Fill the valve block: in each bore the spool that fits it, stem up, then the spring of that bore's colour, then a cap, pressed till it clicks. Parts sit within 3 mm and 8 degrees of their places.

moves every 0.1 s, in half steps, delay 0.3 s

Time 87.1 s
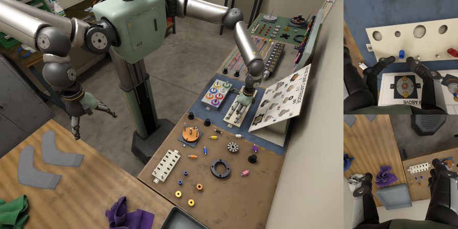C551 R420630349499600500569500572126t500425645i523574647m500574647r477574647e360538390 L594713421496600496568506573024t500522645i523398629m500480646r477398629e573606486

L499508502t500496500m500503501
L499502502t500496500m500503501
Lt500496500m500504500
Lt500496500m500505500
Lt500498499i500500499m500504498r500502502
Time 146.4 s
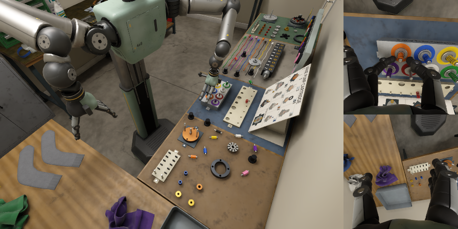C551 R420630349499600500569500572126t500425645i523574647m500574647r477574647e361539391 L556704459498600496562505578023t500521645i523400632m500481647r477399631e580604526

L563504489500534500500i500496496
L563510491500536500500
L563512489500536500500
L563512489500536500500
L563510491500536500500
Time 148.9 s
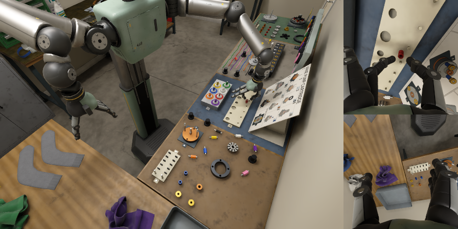C551 R420630349499600500569500572126t500425645i523574647m500574647r477574647e360538391 L613713448495600501597505477023t500522645i523400632m500481647r477398629e578603499

L498510504t500495500
Lt500495500m500505500
Lt500499500m500501500
Lt500498499i500498498m500504498r500502502
Li500499499r500504503
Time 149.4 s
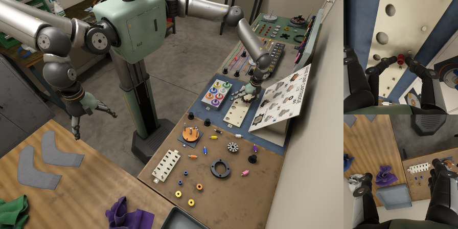C551 R420630349499600500569500572126t500425645i523574647m500574647r477574647e360538391 L613718447495600501597505477013t500517645i523401632m500486647r477398629e577606497

Lt500496499i500501500m500505498r500504504
L499496502m500504499
L497492501i500499499r500505503
L496480503i500498498r500503502
L491466505m500505499r500503502
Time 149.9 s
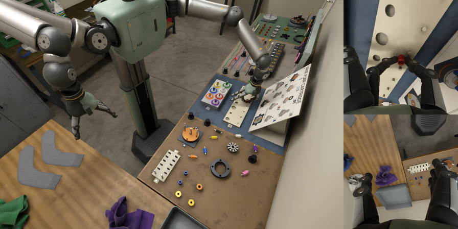C551 R420630349499600500569500572126t500425645i523574647m500574647r477574647e360538391 L613718447495600501597505477011t500516645i523405636m500487646r477401633e577606497

L468458511r500502502
L438458516
L415458523
L402460527
L395462528r500500499
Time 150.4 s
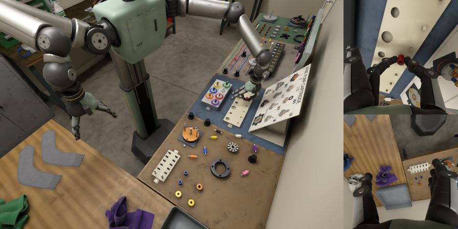C551 R420630349499600500569500572126t500425645i523574647m500574647r477574647e360538391 L608711448496600501597505477011t500515645i523407637m500487647r477405636e580600506

L396462525e504480542
L404466524501500503500e500482531
L413472522r500499500e500486522
L433488518
L456502512
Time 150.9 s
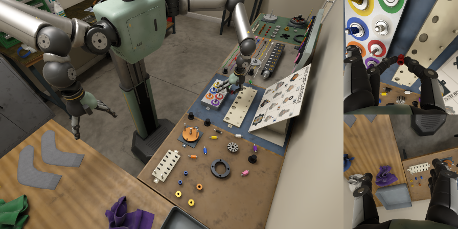C551 R420630349499600500569500572126t500425645i523574647m500574647r477574647e361539391 L580700456496600501597504478011t500515645i523408638m500487647r477407636e581594521

L476506508
L494502504r500499499
hold
hold
L500508500499500502500r500501500
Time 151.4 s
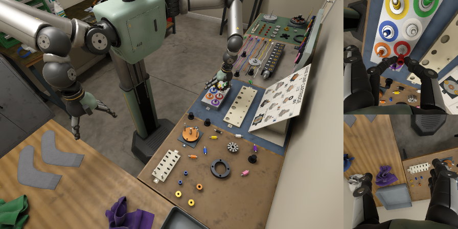C551 R420630349499600500569500572126t500425645i523574647m500574647r477574647e361539391 L569699458495600501597505478011t500515645i523408638m500487647r477406636e581594523

L499516497
L501516498
L500512500
L499510502
L499512502
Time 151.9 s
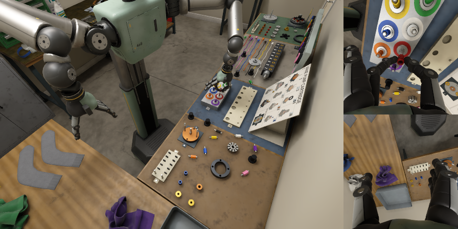C551 R420630349499600500569500572126t500425645i523574647m500574647r477574647e361539391 L569702458494600501597506478011t500515645i523408638m500487647r477407636e581596522

L499518502
L498522504
L498520504
L499518502t500498499i500496497m500504498r500500501
L499514502t500499500i500499499m500501500r500500501
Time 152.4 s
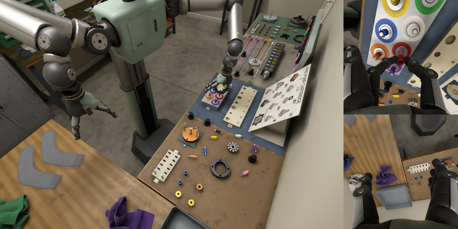C551 R420630349499600500569500572126t500425645i523574647m500574647r477574647e361539391 L569706458494600501597506478011t500515645i523408638m500487647r477407636e581598521

L499508502t500501500i500499500m500499500r500501500
Lr500501500
Lt500501500i500499499m500499500r500502501
Lt500502500m500499500r500504502
Lt500503500m500498500r500496497
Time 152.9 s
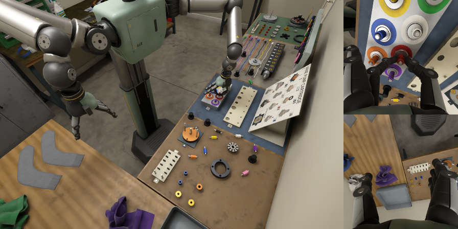C551 R420630349499600500569500572126t500425645i523574647m500574647r477574647e361539391 L569710458494600501597506478013t500516645i523408638m500486647r477407637e581600520

Lt500501500i500499500m500499500r500494495
Lt500504500i500495496m500496500r500489492
L499494502t500500499i500493494m500499500r500489492
L500478504498496499500t500503500i500495496m500496500r500490492
L505462509498492499500t500506500m500494500r500493495
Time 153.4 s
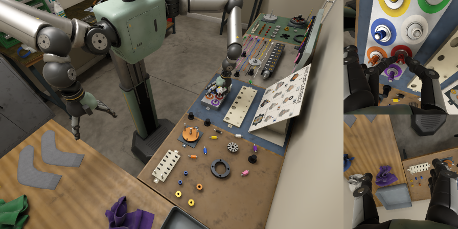C551 R420630349499600500569500572126t500425645i523574647m500574647r477574647e361539391 L569710458494600501597506478017t500518645i523406637m500484647r477412640e581600520

L515456528498488499500t500508500m500492499
L524458550496482498500i500496496r500496497
L537474574496476498500i500496496r500495495
L548490588496474498500m500498500e483492594
L552500593496474498500i500497498r500497497e472498593
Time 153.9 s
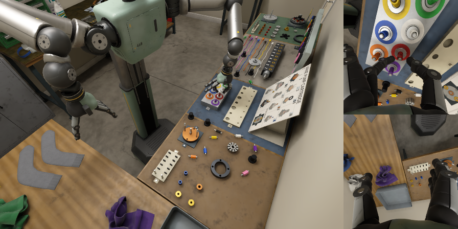C551 R420630349499600500569500572126t500425645i523574647m500574647r477574647e360539391 L572702461495600499599505484030t500525645i523401633m500477647r477402633e580596530

L551504592495472497500r500498498e471502590
L551506592495472497500i500496496
L549506591496472498500
L551506592497472496500
L551506592496474496500r500498498
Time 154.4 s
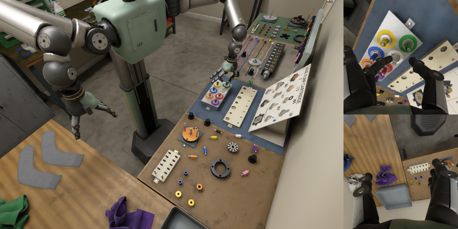C551 R420630349499600500569500572126t500425645i523574647m500574647r477574647e361539391 L587701487498600493599503512035t500527645i523400631m500474646r477402633e572596556

L550506594495474497500
L550506594496472498500
L549504591497472496500r500497498
L551504590496472496500
L551506592496472496500r500496497
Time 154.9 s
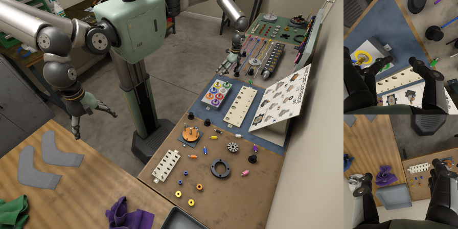C551 R420630349499600500569500572126t500425645i523574647m500574647r477574647e361539391 L601703512502599489593502537035t500527645i523398629m500474646r477404635e561597574

L549506591497472496500r500495496
L550504589496472498500
L551504592495472497500
L551506592496474496500
L549506591497474496500
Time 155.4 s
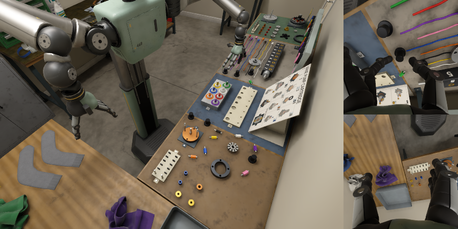C551 R420630349499600500569500572126t500425645i523574647m500574647r477574647e361539390 L614704534507599487582502558035t500527645i523398629m500474646r477399631e554598581

L548504588497472496500
L549504591496472496500
L550504589496472496500
L550504589497472496500
L547504586497474496500
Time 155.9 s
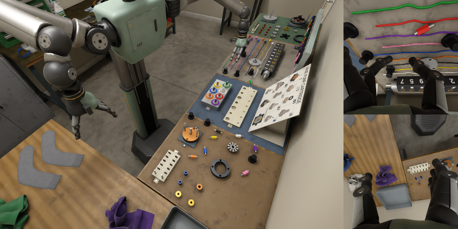C551 R421630349499600500569500572126t500425645i523574647m500574647r477574647e361539390 L630706562514598485562503578035t500527645i523398629m500474646r477398629e555598580

L542506577497478496500
L530512557499482497500
L518518536499486497500
L505512516
hold
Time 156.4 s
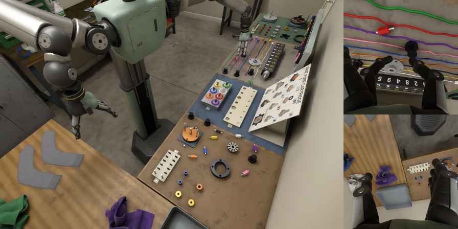C551 R421630350499600500569500572126t500425645i523574647m500574647r477574647e361539390 L642709581518597485545505589035t500527645i523398629m500474646r477398629e562603571

hold
hold
hold
hold
L497496496
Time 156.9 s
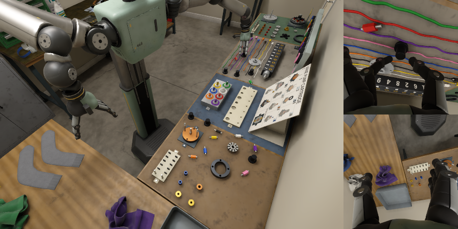C551 R421630350499600500569500572126t500425645i523574647m500574647r477574647e361539391 L643711585520597485541505591035t500527645i523398629m500474646r477398629e563604570

L496496498
hold
hold
hold
L501512498
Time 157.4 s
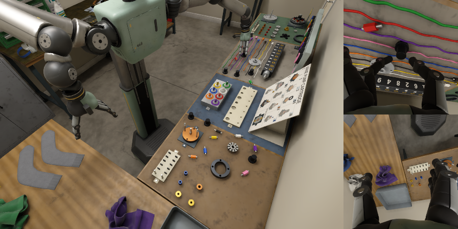C551 R421630350499600500569501572126t500425645i523574647m500574647r477574647e361539390 L643711584520597486541505591035t500527645i523398629m500474646r477398629e563604570

L504526496t500498500m500501500
L502532496i500500501m500503499
L498528499t500494498i500503503m500508498r500503503
L497518501t500497500i500499500m500502500r500500499
L497508501t500495500m500503501r500500499
Li500499499m500502502
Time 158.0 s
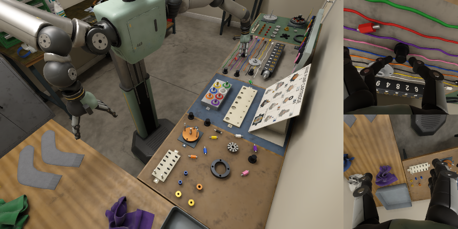C551 R421630349499600500569501572126t500425645i523574647m500574647r477574647e361539390 L644718584520597486540505591031t500525645i523398629m500477646r477398630e565609567

Lt500496501m500503501r500498499
L498498499t500496500m500505500
Lt500499500m500503499
Lt500496498i500499499m500508497r500503502
L496496500t500493497i500503502m500512495r500506505
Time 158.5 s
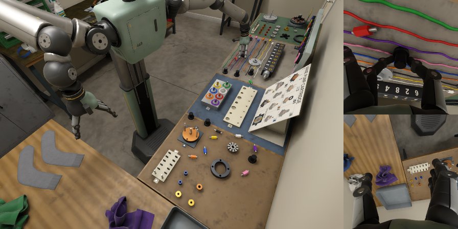C551 R421630350499600500569500572126t500425645i523574647m500574647r477574647e361539390 L644719584520597485541505591023t500521645i523400631m500480647r477396628e565610566

L496492500i500506505m500512496r500508507
L497476501t500492497i500507505r500507505
L496456496i500505504r500505504
L487438480t500493498i500504503r500504503
L474428463500504500500i500505503r500506504
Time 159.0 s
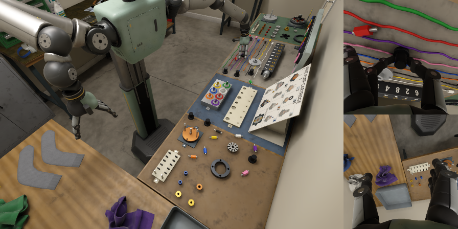C551 R421630350499600500569501572126t500425645i523574647m500574647r477574647e361539390 L644718584520597485541505591021t500520645i523405636m500481646r477405636e565608567

L458436437i500503502m500512496r500503502
L447450418499504502500
L445468408499506502500i500503501r500501500
L444482405500506500500
L442488400500504500500r500502501
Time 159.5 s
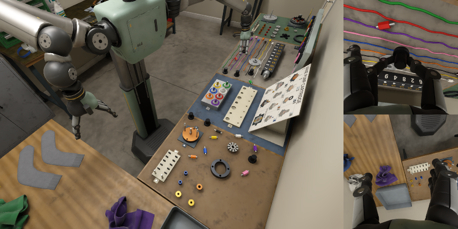C551 R420630350499600500569501572126t500425645i523574647m500574647r477574647e361539390 L636702571520597485543505590021t500520645i523411640m500481646r477412641e554597581

L442490400497504501500i500505502r500505502
L442492405497506501500i500506503r500505503
L442492405
L440492406500504500500i500504502r500505502
L440490404499506502500r500502501
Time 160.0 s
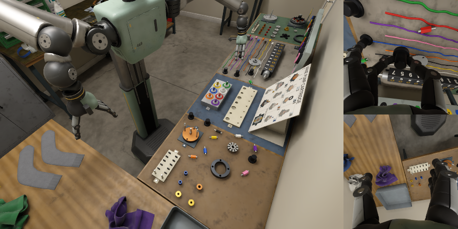C551 R421630349499600500569501572126t500425645i523574647m500574647r477574647e361539390 L623698548519597484546505588021t500520645i523417642m500481646r477416642e548596587

L443490403
L444492405500504500500r500502501
L444492405500506500500
L442492405497506501500
L442492405497504501500
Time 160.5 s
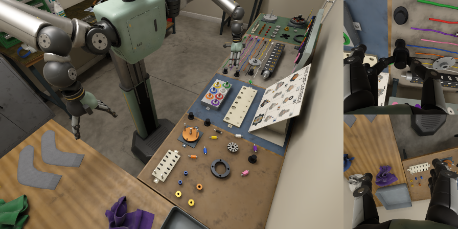C551 R420630349499600500569501572126t500425645i523574647m500574647r477574647e361539390 L608696521518597484550505587021t500520645i523422645m500481646r477419644e551596584

L442492405500504500500
L446494411500504500500e550506444
L452496421500504500500e546502443
L467504441500504500500
L476514463
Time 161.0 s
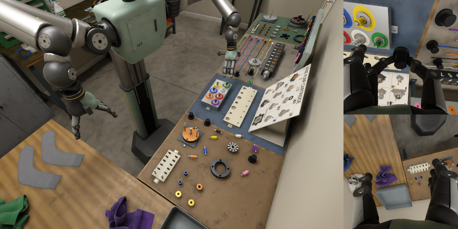C551 R420630349499600500569501572126t500425645i523574647m500574647r477574647e361538390 L592695495518597483554505584021t500520645i523422645m500481646r477422645e562598573

L487510485
hold
hold
L498500504
L499502502
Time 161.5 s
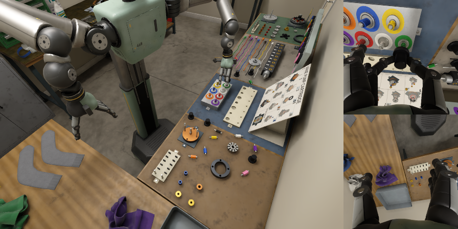C551 R420630349499600500569500572126t500425645i523574647m500574647r477574647e361539391 L585697484517597482555505583021t500520645i523422645m500481646r477422645e567598565

L501510503
L504518506
L502526505
L498528504
L497528501
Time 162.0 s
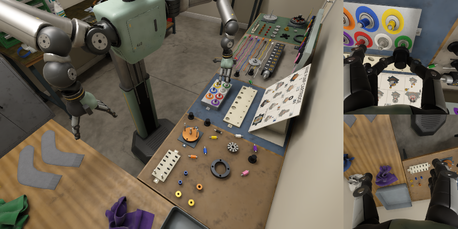C551 R420630349499600500569500572126t500425645i523574647m500574647r477574647e361539390 L586699484517597482555505583021t500520645i523422645m500481646r477422645e567599565

L498524499
L497520501
L499512502
L499508502
L499508502
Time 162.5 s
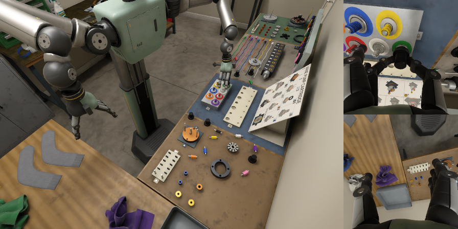C551 R420630349499600500569500572126t500425645i523574647m500574647r477574647e361539390 L586706484517597482555505583021t500520645i523422645m500481646r477422645e568601563

L497510501
L497512501
L499518502m500510497
L498524504
L498526504m500511497
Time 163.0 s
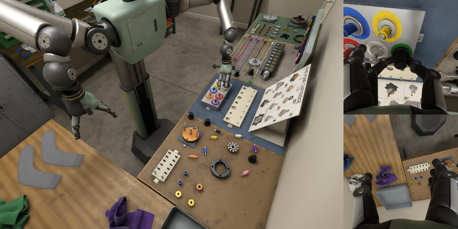C551 R420630349499600500569500572126t500425645i523574647m500574647r477574647e361539390 L586709484517597482555505583021t500520645i523422645m500482646r477422645e569602562

L498532504
L498534504502500501500
hold
L497524505
L497512505
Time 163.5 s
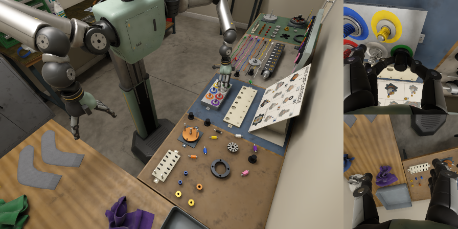C551 R419630349500600500569500572126t500425645i523574647m500574647r477574647e361539390 L586710484519597482555505583021t500521644i523422645m500482644r477422645e569602561

L498504504
L498500504
L498494504
L496490503
hold
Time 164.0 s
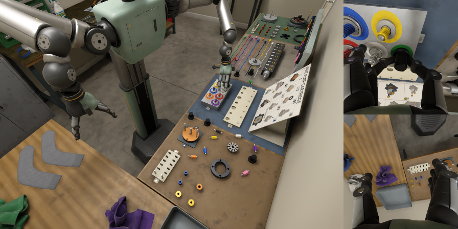C551 R421630349499600500569500572126t500425645i523574647m500574647r477574647e361539390 L586710484517597482555505583021t500520644i523422645m500482645r477422645e569602562

L497494501
hold
hold
L499476502t500494498m500509497
L501458503t500498499m500503499
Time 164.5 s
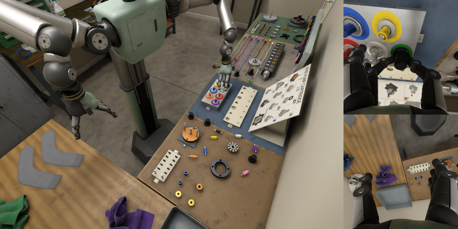C551 R421630349499600500569500572126t500425645i523574647m500574647r477574647e361539391 L586709484517597482555505583021t500521645i523422645m500482646r477422645e569602562

L509446509501496503500t500501500m500500499
L521444517502492505500m500500499
L540462531504490506500t500504500i500494497m500497500r500494497
L563482544504488506500t500507501i500486492m500493501r500486492
L575502552503488508500t500507500i500483490m500493501r500483490
